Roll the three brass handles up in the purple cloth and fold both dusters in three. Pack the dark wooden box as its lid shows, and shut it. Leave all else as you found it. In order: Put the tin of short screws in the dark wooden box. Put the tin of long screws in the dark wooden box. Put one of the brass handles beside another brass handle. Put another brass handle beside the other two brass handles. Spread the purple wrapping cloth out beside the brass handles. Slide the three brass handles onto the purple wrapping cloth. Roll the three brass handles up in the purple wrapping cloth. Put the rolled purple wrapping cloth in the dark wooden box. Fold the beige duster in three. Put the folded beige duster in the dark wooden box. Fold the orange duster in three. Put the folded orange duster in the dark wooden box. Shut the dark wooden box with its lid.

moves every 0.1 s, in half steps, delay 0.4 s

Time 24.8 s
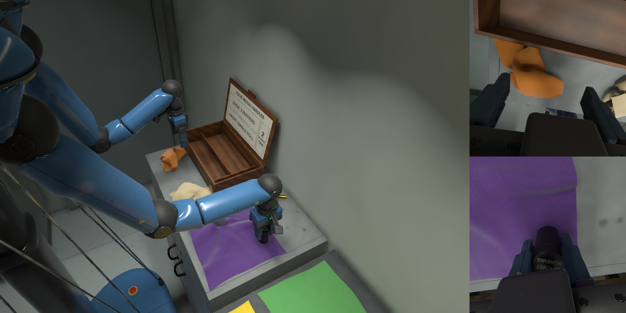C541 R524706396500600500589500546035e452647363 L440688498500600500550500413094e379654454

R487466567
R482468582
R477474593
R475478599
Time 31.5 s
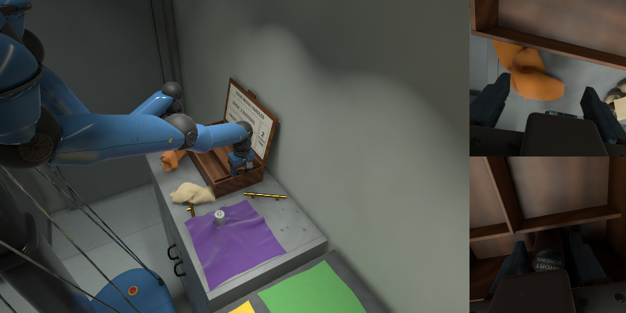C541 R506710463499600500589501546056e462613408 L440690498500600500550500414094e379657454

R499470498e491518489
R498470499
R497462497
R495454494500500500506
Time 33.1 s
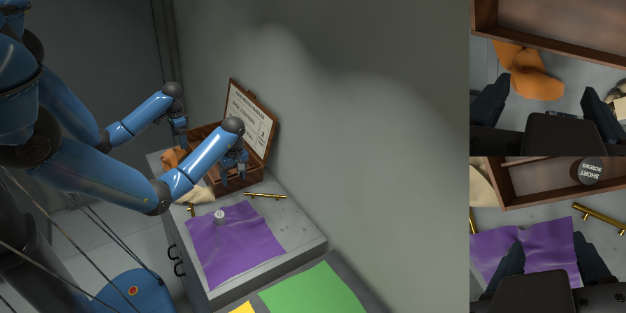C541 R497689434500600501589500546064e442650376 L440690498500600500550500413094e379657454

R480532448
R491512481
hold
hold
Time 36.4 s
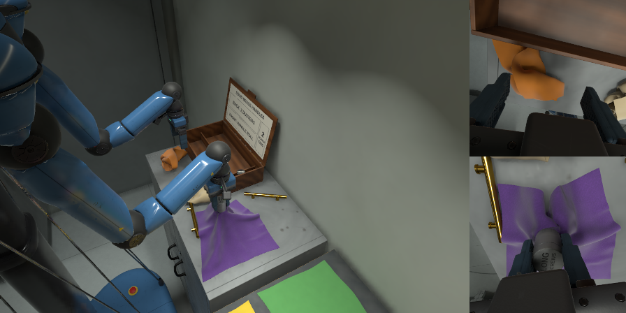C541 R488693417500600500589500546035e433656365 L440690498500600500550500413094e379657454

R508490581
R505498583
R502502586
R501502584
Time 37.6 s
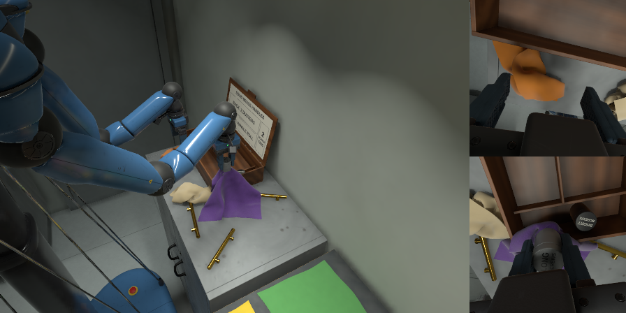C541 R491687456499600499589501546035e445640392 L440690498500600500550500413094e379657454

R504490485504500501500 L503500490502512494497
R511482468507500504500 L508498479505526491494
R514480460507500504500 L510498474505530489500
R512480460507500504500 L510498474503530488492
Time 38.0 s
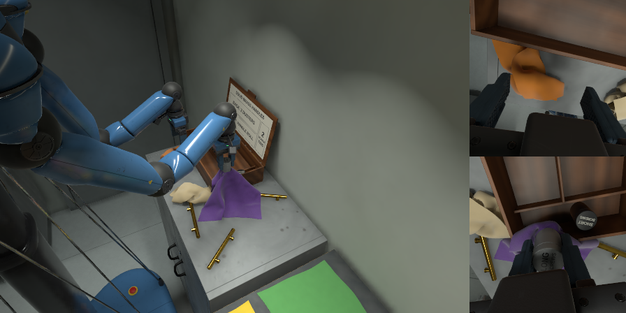C541 R491687456499600500589501546035e445640392 L440690498500600500550500414094e379657454

R512484460507500504500 L510498474503530488500
R515486463505500504500 L512500472505530489497
R515490463505500504500 L515500471505530489500
R516490461507500504500 L515500469503530488497
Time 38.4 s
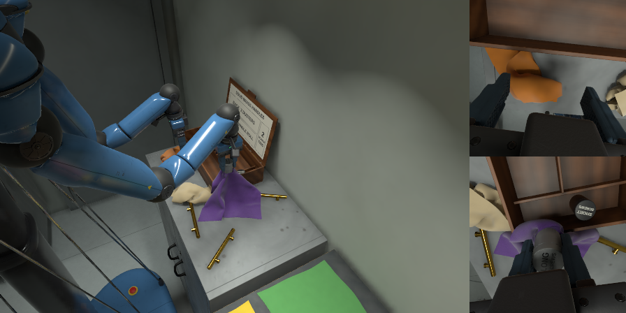C541 R493683449497600504589501546035e446644386 L442690494507600502534500406089e375658450

R515494456507500504500 L518498468503530488500
R515496456507500504500 L518500466505530491500
R517498457507500504500 L519498464505530491500
R517500457508500507500 L519498464504532493495
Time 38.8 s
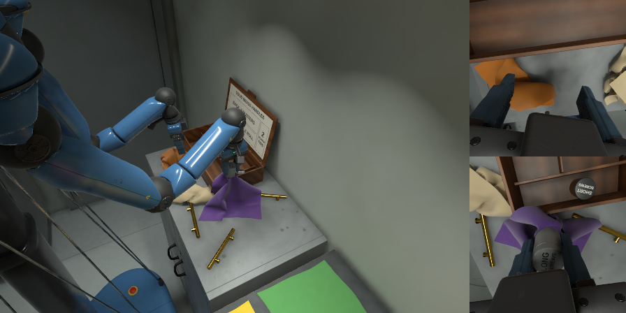C541 R497681441494599509589501546035e447646380 L445690488516599503511501401080e371659446

R517502455508502507500 L521500462504532493500
R517502455509502505500 L522500461504530493500
R519504456509500505500 L523498457506530495500
R520504454510500507500 L525498455506530495495
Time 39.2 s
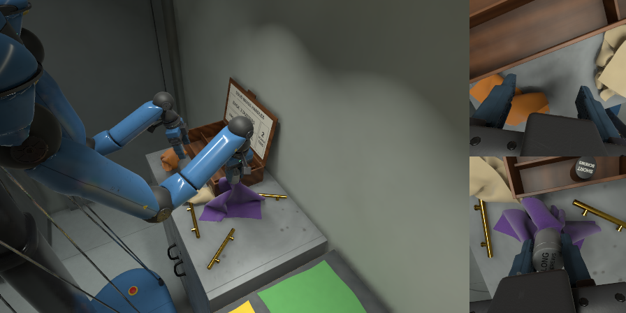C541 R500680431491598515588501547035e447649373 L449690480523597501487505401075e369660444

R518508451510502507500 L526500453504530493500
R519510449509502505500 L527500451504532493500
R521510450509500505500 L527498450504532493500
R520510452508500507500 L530498448504530493495
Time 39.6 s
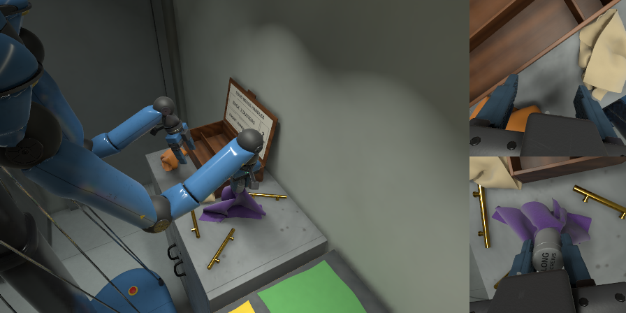C541 R505681420486596524588502547035e448650367 L455690470528596499462510408070e368660443

R521512450508502507500 L530500446504530495500
R523516448509502505500 L531498444506530495500
R524518447509500505500 L533498443506530493500
R524518447511500505500 L534500441504532493495
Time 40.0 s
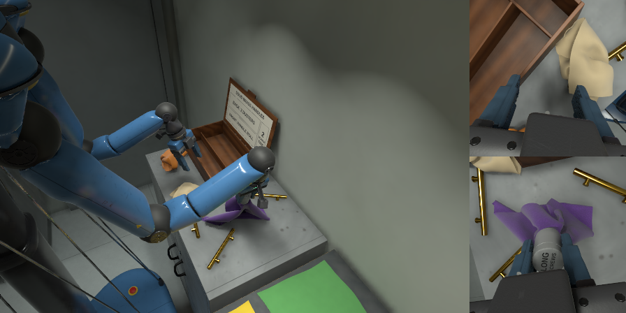C541 R509683410482594530588502547035e449651361 L460689460532595495444515419065e369660442

R524520445511500505500 L534498439504532493500
R523520448509500505500 L531498442504528495500
R513512468 L519500464501518496500
L507498490501506498500
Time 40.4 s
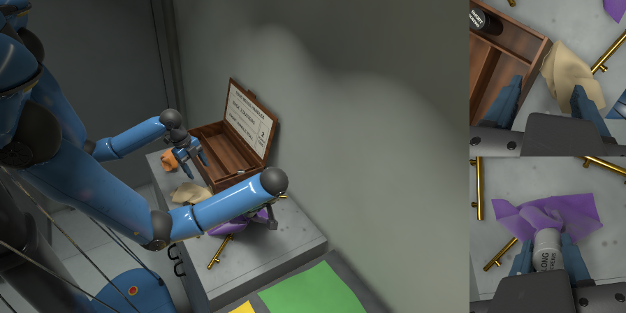C541 R514687398478591537589502546035e451651355 L467690448534594492427521435060e373659441

hold
hold
L498500501
hold
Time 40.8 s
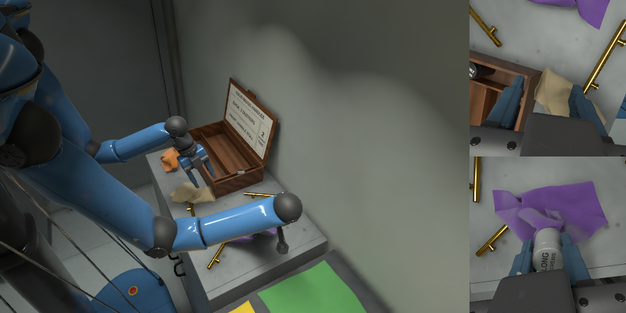C541 R518690389476588542588502547035e453650352 L473690437536593488418525449060e376659440

R501500498 L503500497500500500487
L528500483
L560502465499500498473
L575506457499498496500
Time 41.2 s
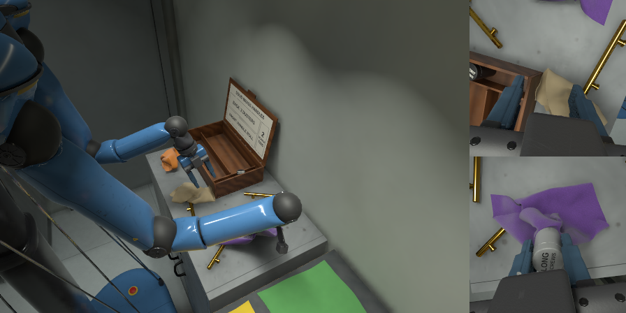C541 R517690390476588541588502547035e453650352 L473689438536593488418525449060e376659440

L575510455501498496460
L573512457
L569514457499500496479
L566520461
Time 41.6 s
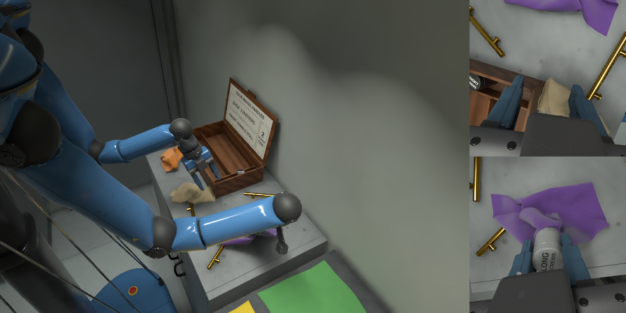C541 R517690389476588541588502547035e453650352 L482690433537592487418526449056e385656439

L563528462499498498495
L563540464497498495500
L561552463497500495493
L556560466
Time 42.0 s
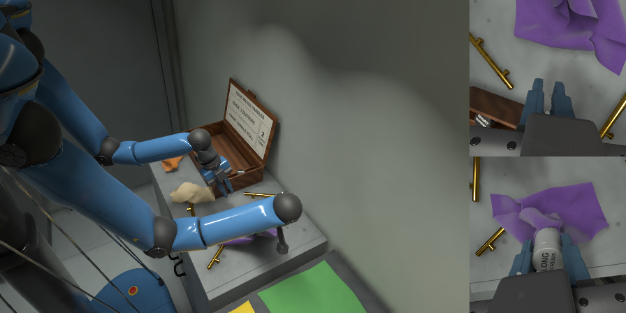C541 R517690389476588541588502547035e453650352 L497694423539591488419527448014e398651436

L553564469499500498500
L535548479
L513520491
L500502500
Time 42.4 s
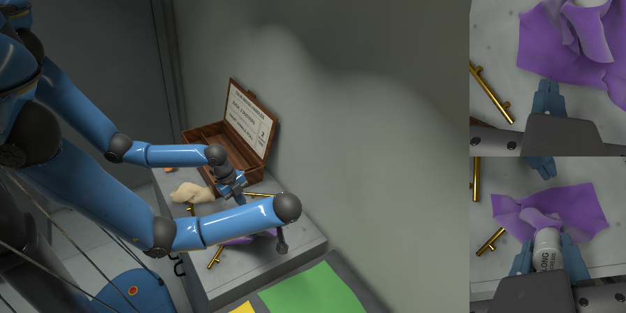C541 R517690389476588541588502547035e453650352 L511704415541590487420528447000e410644432

hold
hold
hold
hold
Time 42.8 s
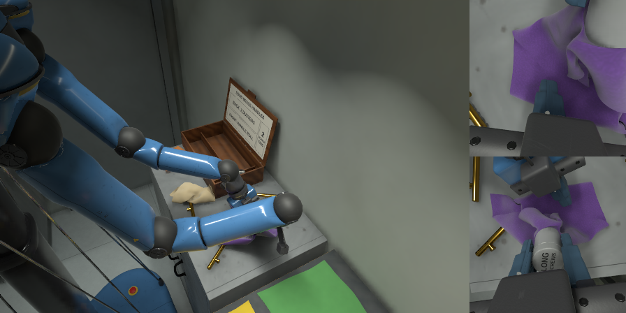C541 R518690389476588541588502547035e453650352 L518712411541590486420529447000e416639430

L500504500
L500508500
L500508500
L500508500
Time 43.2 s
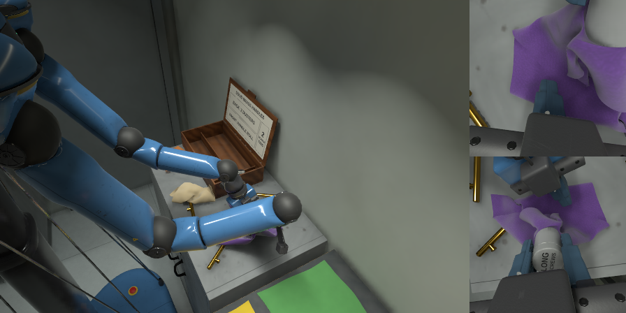C541 R517690390476588541588502547035e453650352 L517712411541590486420529447000e416639430

L498510499
L498510499
L500510500501500498500
L500510500
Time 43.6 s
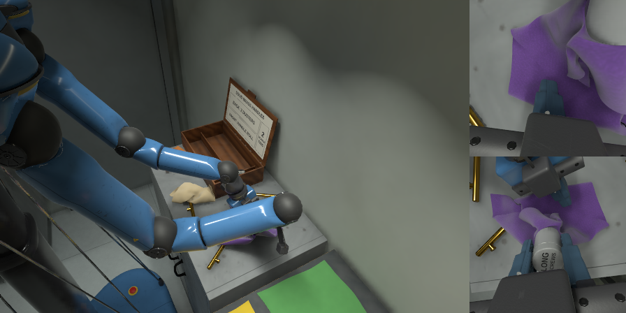C541 R517690389476588541588502547035e453650352 L517713411541590486420529447000e417638430

L500510500
L500510500
L500510500
L498514499
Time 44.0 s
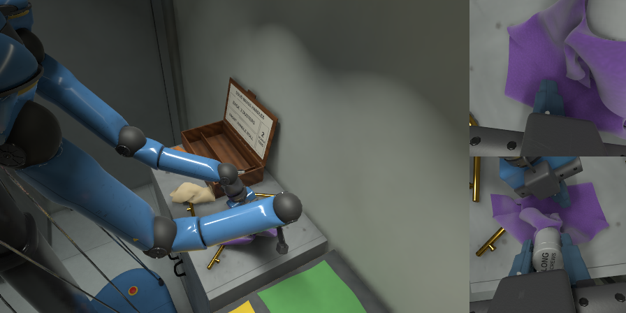C541 R517690389476588541588502547035e453650352 L517716411542590487420529447000e418638430

L498516501
L498500501
hold
hold
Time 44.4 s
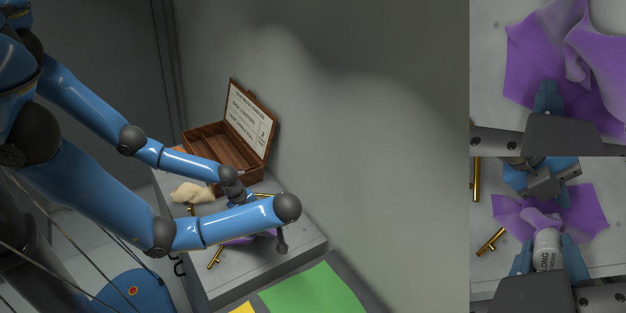C541 R517690389476588541588502547035e453650352 L518717411543589487421530447000e419637430

hold
hold
L498502499
L498504499
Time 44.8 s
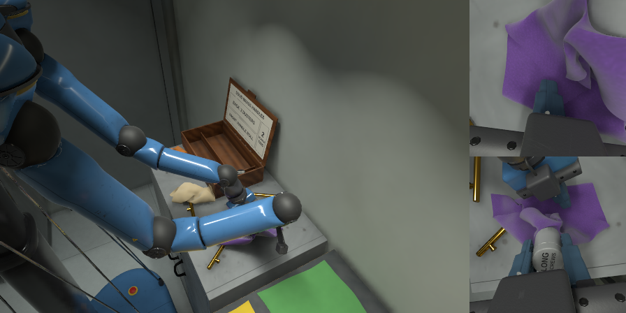C541 R517690389476588541588502547035e453650352 L518717411542590487420530447000e418637430

L498508499
L498510499
hold
hold
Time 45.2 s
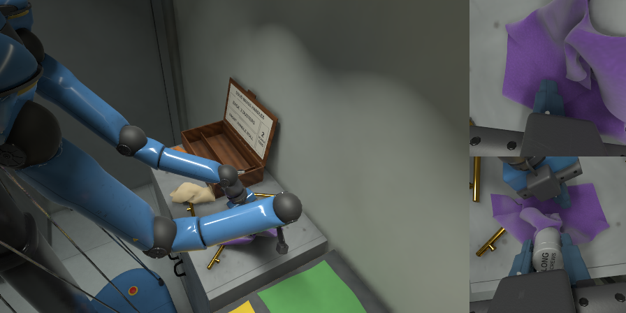C541 R517690389476588541588502547035e453650352 L518717411542590487420530447000e419637430

hold
R502498499
R501494496502502499500
R502492494504504495500
R504492493504504495500
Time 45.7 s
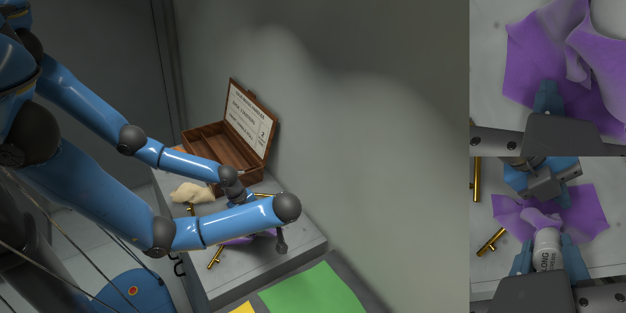C541 R517690389476588541588502547035e453650352 L518717411543590487421530447000e419637430

R504492493506504495500
R502492492506504495500
R502492494504504495500
R504492495503504497500
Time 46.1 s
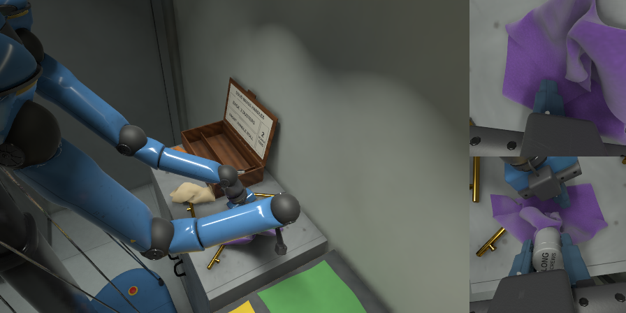C541 R517689388479588543589499545035e452651351 L518717411543590487421530447000e419637430

R504490493505504497500
R504492493506502495500
R504492495504502495500
R502492494504504495500
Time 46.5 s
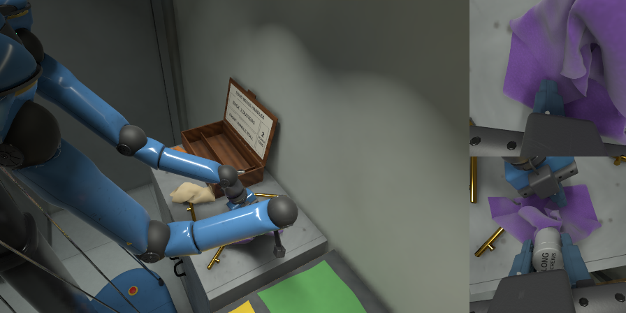C541 R517687387483587547591495542035e450652350 L518717411542590487421530447000e419637430

R502492492506504495500
R504492493505504497500
R504492493503504497500
R504490495504504495500
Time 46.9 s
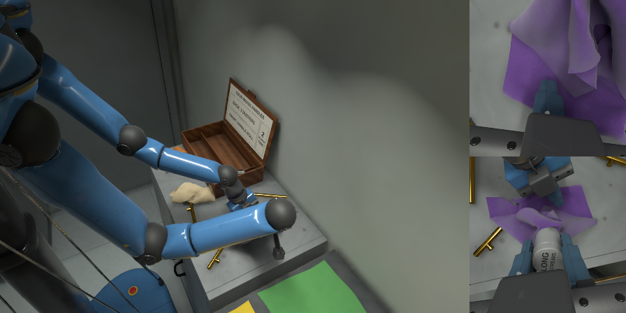C541 R518685385487586550591491540035e448653349 L518717411542590487420530447000e419637430

R504490495504504495500
R502492492504502495500
R502492492506502495500
R502492492505504497500
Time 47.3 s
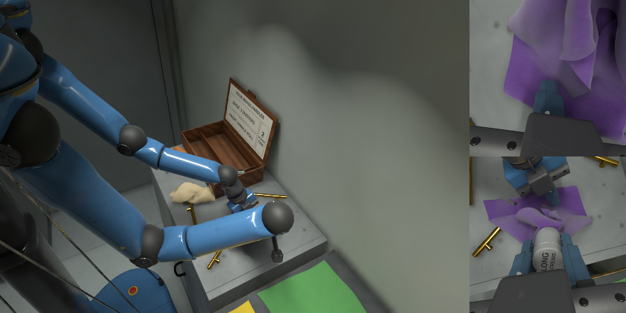C541 R518683384491585552592487537035e446654348 L518717411542590487420530447000e419637430

R504490493502504499500
R504490493503504497500
R504492493503504497500
R502492492503504497500
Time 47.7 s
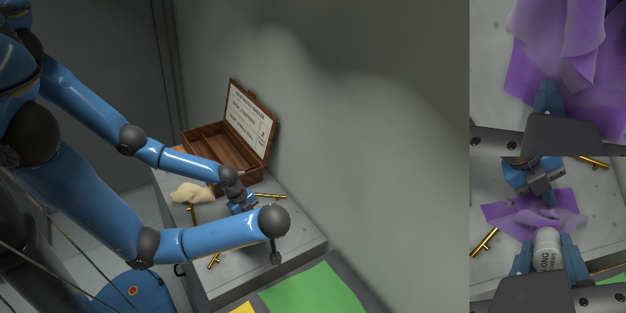C541 R518681382495583556592482534035e445654347 L518717411543590487421530447000e419637430

R502490492504504495500
R502488492504502495500
R502488492505502497500 L495510503
R503488490505504497500
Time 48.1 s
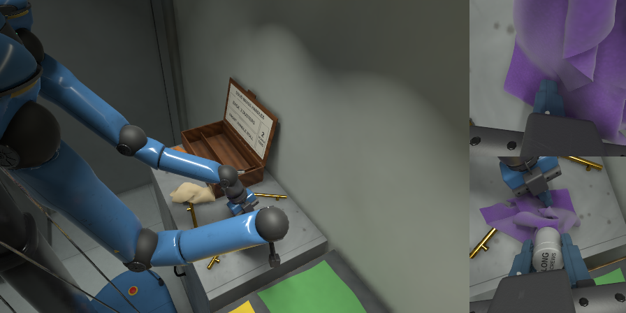C541 R519679381499582557593479531035e443655346 L518717411543589486421530447000e419637430

R503488490504504495500
R503488490504504495500
R503486490504504495500
R503486490503502497500
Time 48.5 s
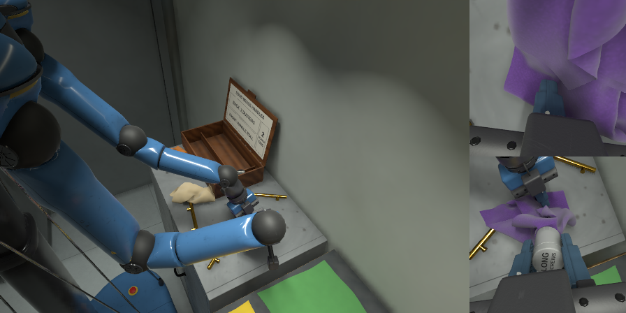C541 R519677380503580560593476528035e442655345 L518717411543589486421530447000e419637430

R505486489503502497500
R505486489504504495500
R502488492504504495500
R502490492503504497500
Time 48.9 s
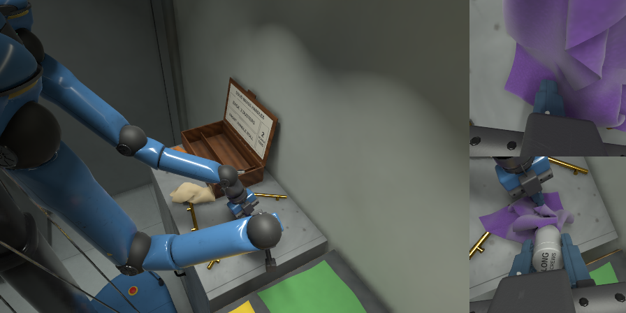C541 R519676378507578562593472525035e440656345 L518717411543589486421530447000e419637430

R502490492505504497500
R502490492506502495500
R502492494504502495500
R502492494503504497500
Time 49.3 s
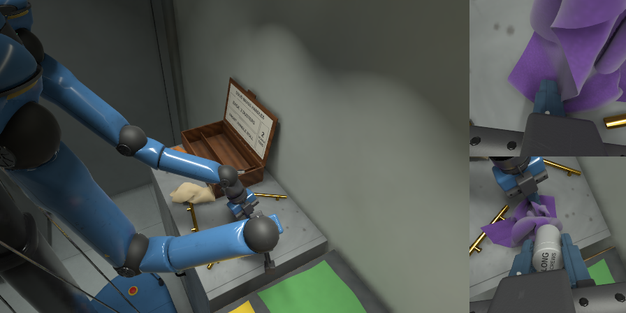C541 R520673376511576564592468522035e439656344 L518717411543589486421530447000e419637430

R502492494503504497500
R503494497
R502498499
hold
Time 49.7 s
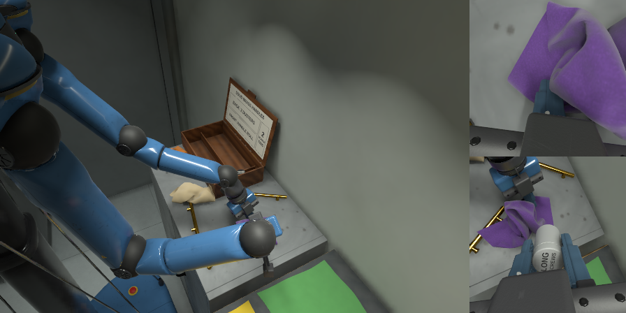C541 R520671375515574566592464518035e437657343 L518717411543589486421530447000e419637430

hold
hold
hold
hold
R501500502
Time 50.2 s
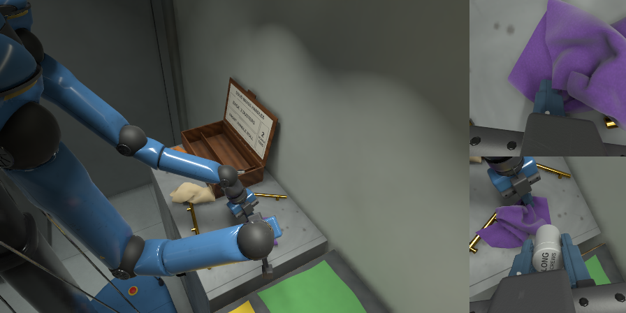C541 R520670374517573566591463518035e437657343 L518717411543589486421530447000e419637430

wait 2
R505504504496498499500 L486480504
R508510507490496499500 L473448507
R507512510485496500500 L470428510
R504512514485496500500 L464428515
R503512518485496500500 L463438519
R503512518485496500500 L463450520500500500514
R503512520485498500500 L459464526499500502508
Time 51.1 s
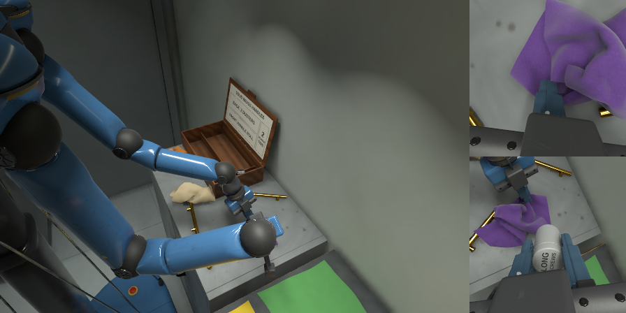C541 R522672375516576563591464521035e439656344 L514710412542590487420529447000e410644431

R499512525485498500500 L456474531501500502513
R494510534487498502500 L450480537503500503500
R488510540487496502500 L445484545503500503520
R484510547487496500500 L442484550503500503500
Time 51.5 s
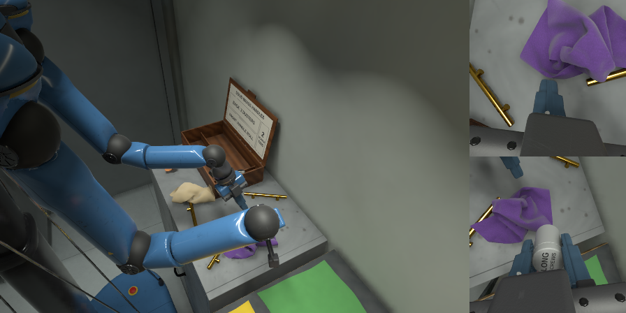C541 R523675379514583554590467528035e441656346 L506697416542590487420530447000e401650434

R481510553487498500500 L438486555503500503521
R479510556487498502500 L437488559503500503500
R479510558487498502500 L437490561505500504506
R476510562487496500500 L438492563505500504500
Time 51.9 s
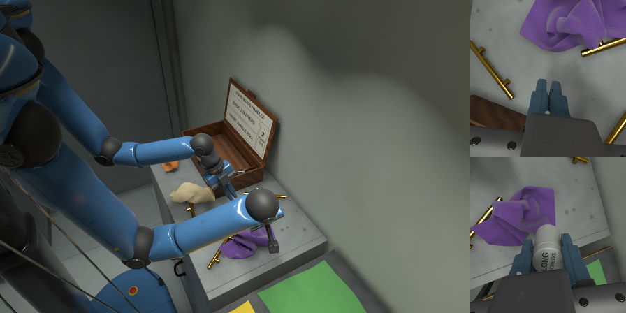C541 R521678387511588545590471533035e441656350 L495693425540591488420529448011e391654437

R474508561487496500500 L438492563503500503507
R474508561487498502500 L440494562503500503500
R474508559487498502500 L441498560503500503505
R474510559489498503500 L443500559503500505500
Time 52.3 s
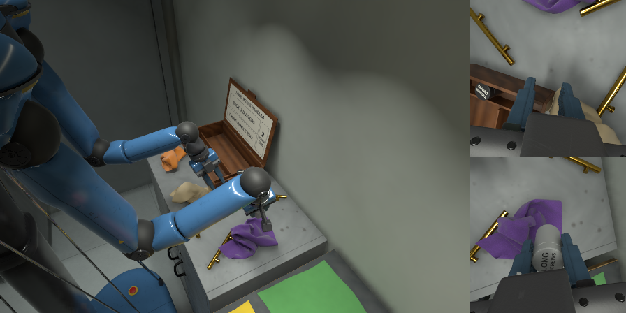C541 R517680400509593536590476537035e441655356 L481691438538592491419529449033e380658440

R475508557489498503500 L446500557505500506505
R475508557489498503500 L448500558
R473508559489498503500 L450500558503500503505
R472508561489500503500 L448502556505500506500
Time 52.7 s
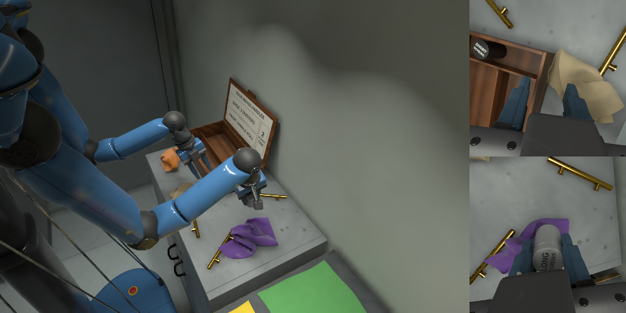C541 R511682413507596527589482542035e441654362 L467690452536593493418528449045e370659442

R472508561489500503500 L450500556505500504505
R471508563489498503500 L450502558503500503500
R470508562489498503500 L450502558503500503505
R467508563489500501500 L450502558503500503500
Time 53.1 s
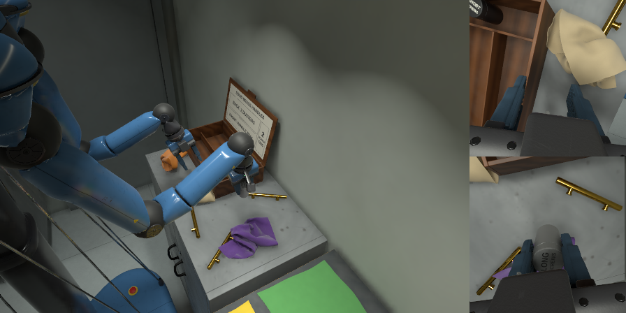C541 R505684427505598518589488544035e443651371 L456690465534594495418527450055e364660441

R467506563491500502500 L452504559503500505505
R466506565491500504500 L454504559505500506500
R466506565489500503500 L454504559505500504500
R476504545491498502500 L467502541503500503500
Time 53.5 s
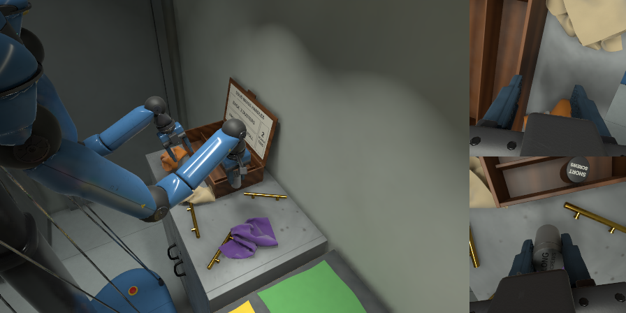C541 R499687441502600508589494545035e444647381 L445690478532595497417526451065e361660440

R491500518 L487500517
hold
hold
L501500496
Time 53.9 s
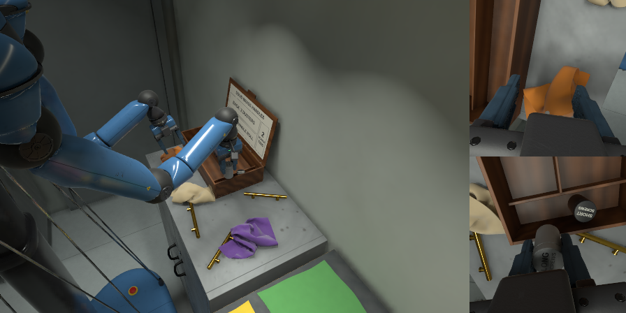C541 R492688455501600500589500546035e445641391 L434691491529596499416525452070e361660441

hold
hold
hold
hold
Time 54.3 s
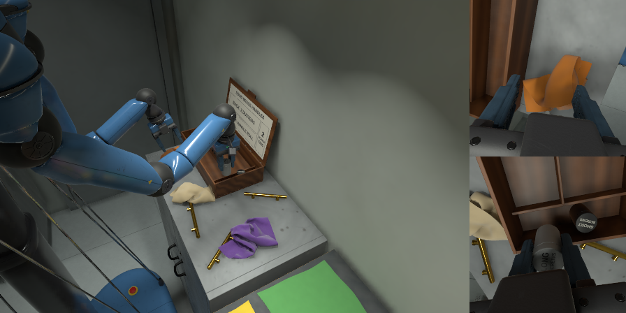C541 R491688456500600500589500546035e445641391 L434691492529596500416525452070e361660441

hold
hold
R497530497
R493560496
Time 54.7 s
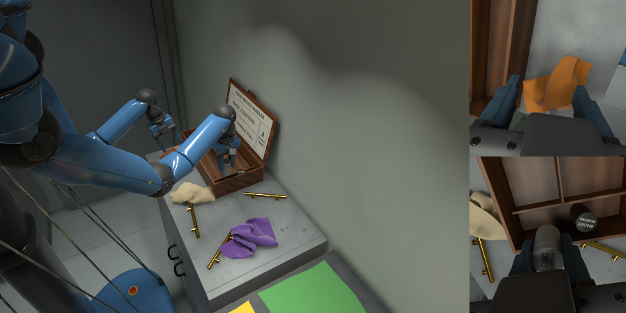C541 R491688456500600500589500546035e445641391 L434691492528596500416525452070e361660441

R494562498
R498548499
R498540499
R498534499
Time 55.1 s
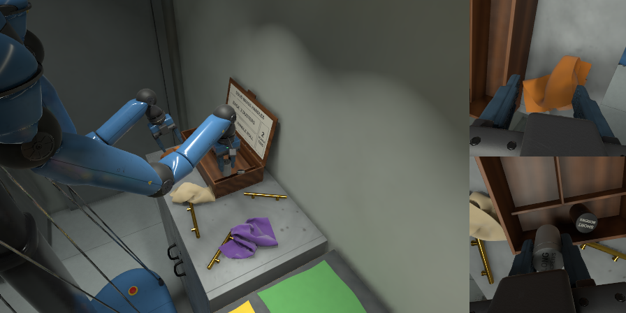C541 R491693455500600499589500546035e444642391 L434691492528596500416525452070e361660441

R500524500
R500516500
R500508500
hold
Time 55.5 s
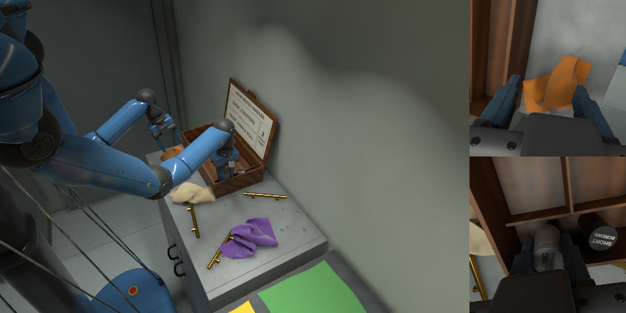C541 R490704455500600500589500546035e444642390 L434691492528596500416525452070e361660441

hold
hold
R499504498
R499508498
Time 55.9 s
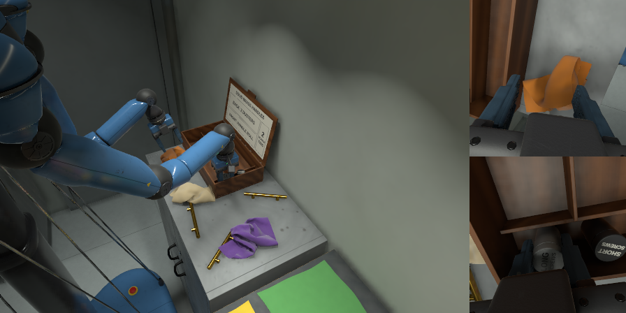C541 R490707455500600500589500546035e444642390 L434691492528596500416525452070e361660441

R500510500
R500510500
R500508500
R500500500
hold
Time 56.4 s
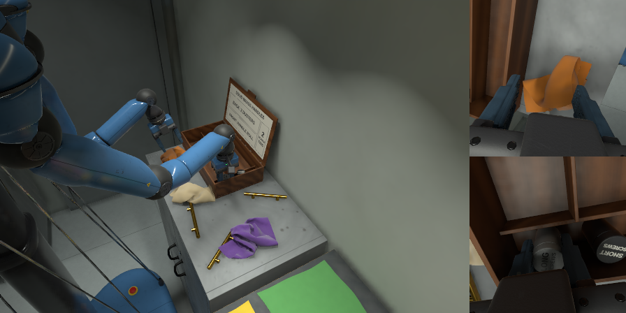C541 R490709455500600500589500546035e444642390 L434691492529596500416525452070e361660441

hold
hold
hold
hold
